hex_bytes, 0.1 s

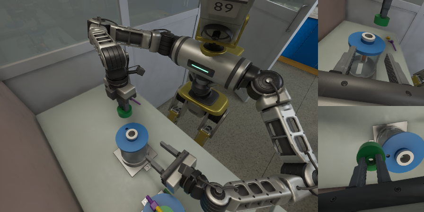R -120 434 373, 0 100 0, 76 0 -65, 19. L 10 470 206, -70 20 68, 69 0 72, 58. Base. Camera 684, 3 75 66, 100 -4 0

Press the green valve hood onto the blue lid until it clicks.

7808F780A800800800FFC80080080080080080078B800800800
